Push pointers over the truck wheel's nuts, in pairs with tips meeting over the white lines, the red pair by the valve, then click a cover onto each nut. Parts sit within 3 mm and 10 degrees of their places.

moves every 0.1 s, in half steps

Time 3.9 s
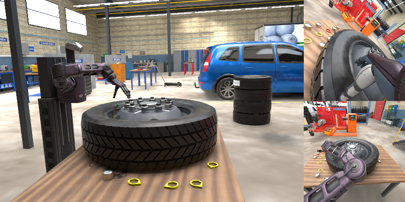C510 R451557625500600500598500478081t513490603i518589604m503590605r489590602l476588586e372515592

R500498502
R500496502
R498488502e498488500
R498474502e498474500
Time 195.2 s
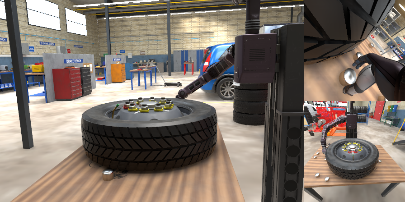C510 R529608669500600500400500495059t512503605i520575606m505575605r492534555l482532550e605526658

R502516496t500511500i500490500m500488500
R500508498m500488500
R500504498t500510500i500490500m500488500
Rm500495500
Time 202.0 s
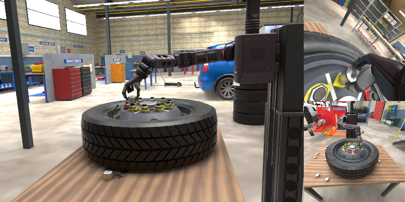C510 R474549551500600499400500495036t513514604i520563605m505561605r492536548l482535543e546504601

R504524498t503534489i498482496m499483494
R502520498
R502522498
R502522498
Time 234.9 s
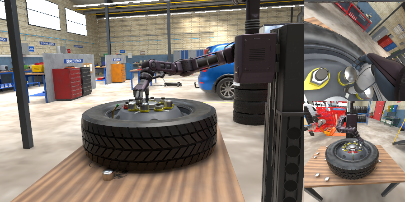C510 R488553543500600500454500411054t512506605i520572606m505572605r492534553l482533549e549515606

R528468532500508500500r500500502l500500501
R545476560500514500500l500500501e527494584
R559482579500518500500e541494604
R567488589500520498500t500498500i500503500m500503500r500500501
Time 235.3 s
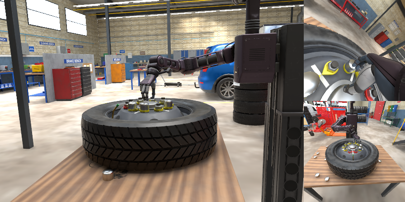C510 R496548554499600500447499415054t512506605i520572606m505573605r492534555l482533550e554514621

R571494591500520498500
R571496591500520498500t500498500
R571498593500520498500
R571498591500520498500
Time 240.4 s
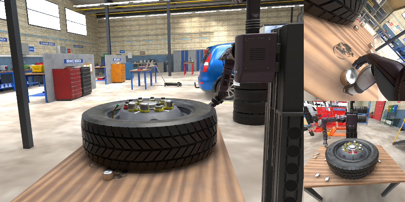C510 R598609680500600500402500521054t512506605i520572606m505572605r492534555l482533550e633501665

R500510498t500511500i500489500m500488500
Rt500510500i500489500m500488500
Rt500503500i500498500m500498500
Rt501503499i500498499
Rt501509499i499497499m500498499r500500498l501501498
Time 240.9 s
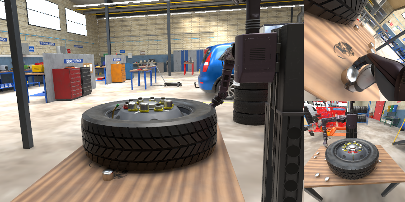C510 R598610680500600500402500521040t512512605i520565606m505564606r492534555l482533550e632502665

Rt501512498i499494499m500495498
Rr500500498
Rt501513498i500492499m500494499r500500498l500500498
R498494498r500500498
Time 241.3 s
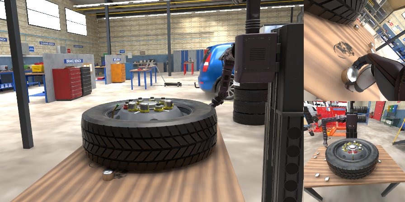C510 R598610680500600500402500521038t513514604i520565605m505563605r492534553l482534548e632502665

R498482498r500500498l500500498
R498466496r500500498l500500498
R498450496
R490434486500496500500r500500498l500501498
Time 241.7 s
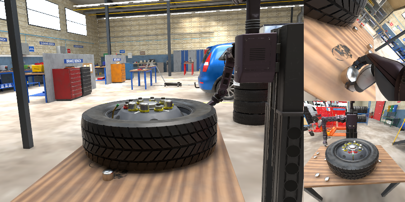C510 R598604680500600500402500521038t513513604i521564605m505563605r492534550l482534545e637498665

R480424474500492500500
R470422460500488500500r500501498l500501498
R462424450498484500500
R457432444498484502500e546478484
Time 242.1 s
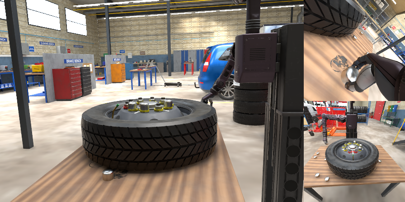C510 R594591675500600501401500515038t513513604i521564605m505563605r492535548l482535544e647488662

R457438444498484502500e550502480
R455442440498482500500i498492499r500501499e546510482
R453440438500482500500e524502490
R451442436498482500500e504490498
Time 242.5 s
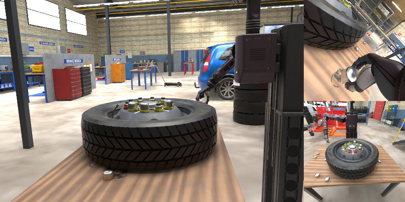C510 R584577663500600500400500502038t513513605i520564605m505563605r492536547l482535543e656488658

R451442436498482500500
R449444434498480500500
R449446434498478502500
R449448434498480500500
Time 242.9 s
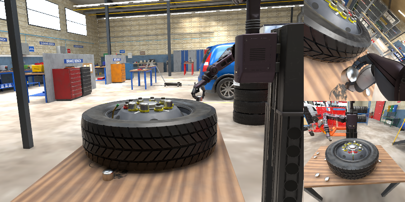C510 R575565651500600499401500488038t513513605i520564605m505563605r492536547l482535543e654487658

R447450435498480500500
R443452435498478500500
R443456433498478500500
R443462431498478500500
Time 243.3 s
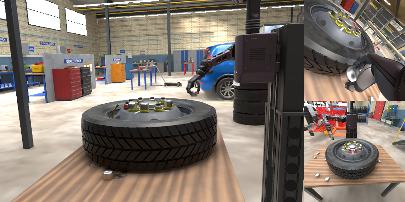C510 R564555638500600498404500474038t513513605i520564605m505563605r492536547l482535543e647489662

R441466429500478500500
R441472429500478500500
R439480427500478500500
R439486427498480500500
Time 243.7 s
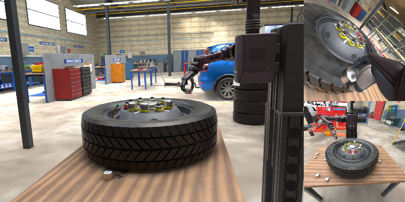C510 R553550624501600498409500459038t513513605i520564605m505563605r492536547l482535543e631495666

R439490425500480500500
R443490423500482500500
R447492421500484500500
R449492417500486502500t500512498i500493499m501494498e402516483
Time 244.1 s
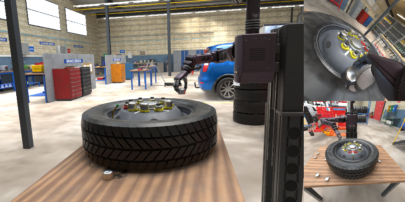C510 R541548608502600498415500448038t513513605i520564605m505563605r492536547l482535543e610501665

R449492417502486502500
R451492416502488502500
R453492416500488500500
R455492416500488502500
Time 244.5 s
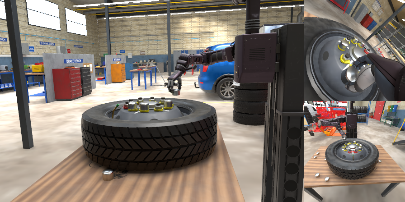C510 R532547594501600499419500441038t512513604i521564605m506563605r492536547l482535543e590504659

R455492414500490502500
R455494414500490502500
R455494414500490502500
R457494414502490502500e425498439
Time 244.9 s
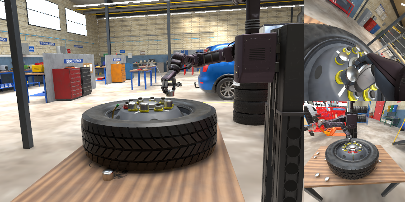C510 R522545575501600499425500434038t512513604i521564605m506563605r492536547l482535543e573506648

R459494414502492502500e431494437
R457494412500490502500
R459498414500490500500
R461500418500492502500
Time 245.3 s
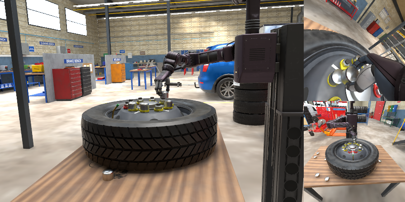C510 R514545560501600500429500430038t512513604i521564605m506563605r492536547l482535543e560506634

R465502428500492502500
R473504444500494502500
R482508462500496502500t502513498
R490510478
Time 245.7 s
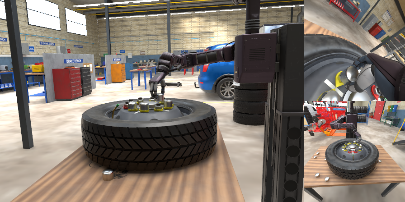C510 R507546546501600500432501426038t512513604i521564605m506563605r492536547l482535543e553507623

R496510490
R502508496
hold
hold
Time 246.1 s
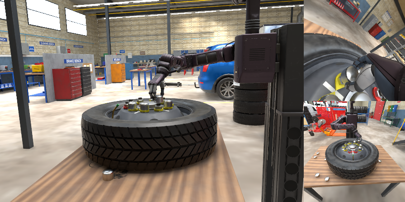C510 R506547545500600500433500426038t513513604i521564605m506563605r492536547l482535543e553508622

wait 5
R504500498
hold
hold
hold
R502504498t501516497i498491498m499493498
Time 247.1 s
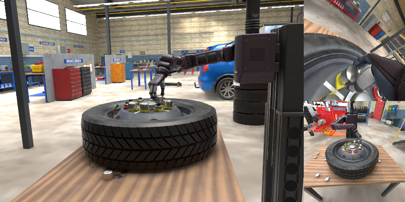C510 R506548545500600500432500426038t513513604i521564605m506563605r492536547l482535543e553508622

R500510500t502526493i498486497m499488496
R500516500t503533490i498483496m499485495
R502518500
R502520498t503533489i498481496m500485495
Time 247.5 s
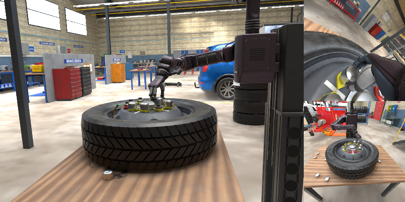C510 R506550546500600500432500426036t513514604i520564605m504562605r492536547l482535543e553509622

R502522498
R502522498
R502522498
R502520498
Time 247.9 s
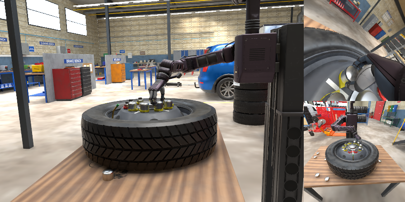C510 R506555546500600500432500426036t513515604i520564606m504562605r492536547l482535543e554512622

R504522498
R504524498
R504530498
R502530498
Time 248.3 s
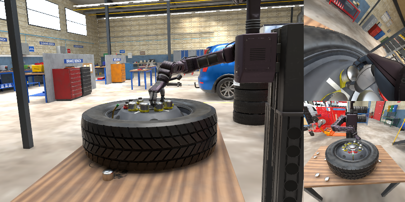C510 R506556546499600499432499426036t512515604i520564606m504562604r492536547l482535543e554513622

R504524498
R504514498e498496500
R504504498
R504496498
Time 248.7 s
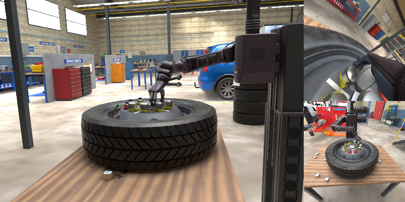C510 R506556545499600500432499426036t512515604i520563606m504562604r492536547l482535543e554512622

R504490498
R504490498
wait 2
R504496498t501517497i499490499m500492498
R504500498t500499500i500499500m500499500
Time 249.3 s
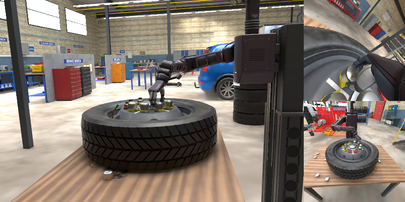C510 R506556546500600500432500426036t512514604i520564606m504562605r492536547l482535543e554512622

Rt500498500i500502500m500502500
Rt500496500i500504500m500504500
Rt500490499i500509499m500510499r500500501l500500501
Rt500492500i500509499m501511500r500499504l501498502
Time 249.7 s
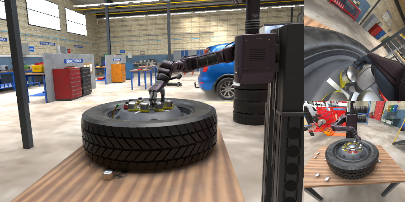C510 R506556546500600500432500426047t512509604i520569606m504568605r492536547l482535543e554512622

Rt500496500i500504499m501506500r500499503l501499504
Ri499499500m501500500r500499505l500499503
Rt500502500r500499504
R502488498r500499504l500500501
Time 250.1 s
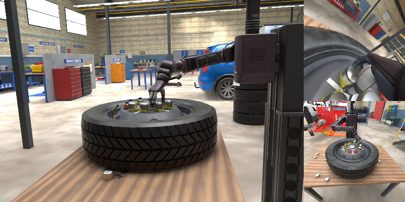C510 R506556546500600500432500426055t512505604i520572605m505573605r492534553l482533547e554512622

R502472496r500500502l500500501
R502456498l500500501
R502450498r500500501l500500501
R502454498l500500501
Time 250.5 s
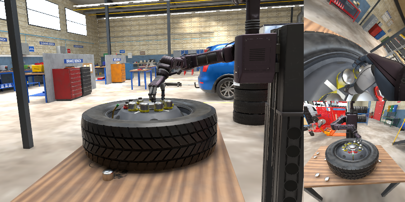C510 R506548546500600500433500426054t512506604i520572605m505572605r492534555l482533548e553508622

R502468498l501500502
R502484496
R500492498
hold
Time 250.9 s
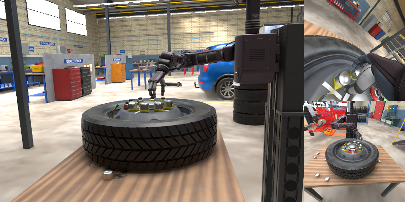C510 R506544545500600500433500426054t512506604i520572605m505572605r492534556l482533550e553506622

hold
hold
B501502502
B502508509
B505518520
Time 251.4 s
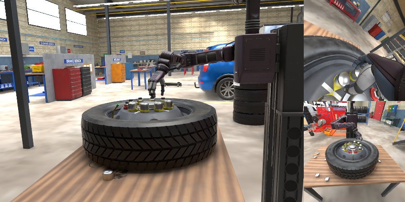C510 R506544544500600500433500426054t512506604i520572605m505572605r492534556l482533550e551505620

B507528531
B509537541
B510545550
B512553557
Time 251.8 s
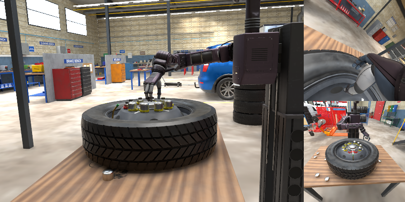C510 R501544516500600500442500419054t512506604i520572605m505572605r492534556l482533550e538505597

B513559564
B514565570
B514568575
B515570577
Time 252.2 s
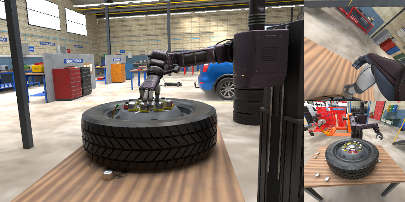C510 R501544466500600500459500409054t512506604i520572605m505572605r492534556l482533550e521505552

B515571579
B515572578
R504500496 B514568574
B514565571
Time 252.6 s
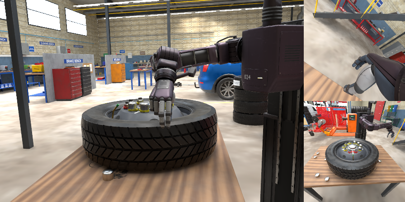C510 R512544410500600500480500402054t512506604i520572605m505572605r492534556l482533550e513505500

B513560566
B512555561
B511547552
B509539543
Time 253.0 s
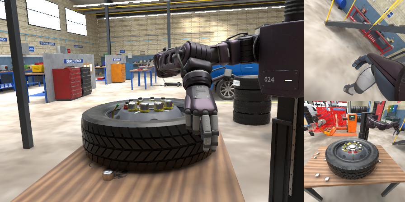C510 R530544368500600500498500400054t512506604i520572605m505572605r492534556l482533550e515505457

B507530533
B505520522
B503511512
hold
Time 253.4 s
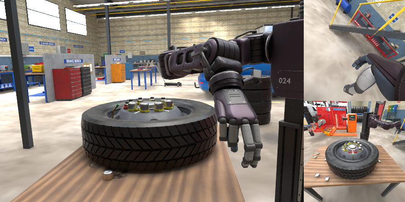C510 R540544353500600500505500400054t512506604i520572605m505572605r492534556l482533550e518505440

hold
hold
hold
hold
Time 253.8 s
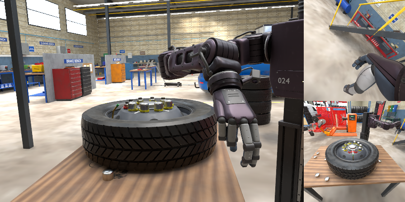C510 R539544354500600500505500400054t512506604i520572605m505572605r492534556l482533550e518506440

hold
hold
R502498502t500499500i500501500m500501500
R496492510500504502500t500497500i500503500m500503500
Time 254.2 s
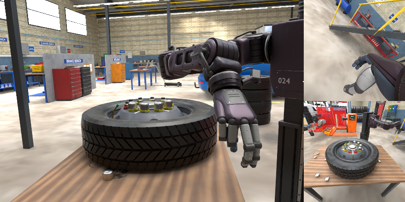C510 R540544353500600500505500400054t512506604i520572605m505572605r492534556l482533550e518506440

R488484522500508502500
R476482540500512504500
R467484556500518504500
R455488572500524506500
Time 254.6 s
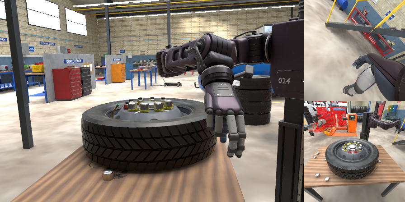C510 R535541361498600500496500400059t512504604i520575605m505575605r492534556l482533550e515504448

R447490583500528508500
R443494591502528508500
R443496591502530508500
R443498589504530508500e499484588
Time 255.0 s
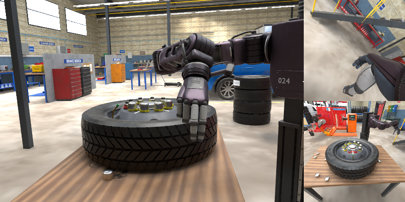C510 R523540379493600501477499403059t512504604i520575605m505575605r492534556l482533550e513503466

R443498587504530508500e505488582
R443498587504528506500e509490582
R445502587504528506500
R441504589504530506500
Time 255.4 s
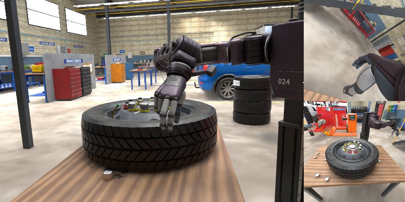C510 R510540396489599505457500410059t512504604i520575605m505575605r492534556l482533550e515501482

R441504589502532506500
R441506587502530504500
R443506587502530504500
R441508585504530502500
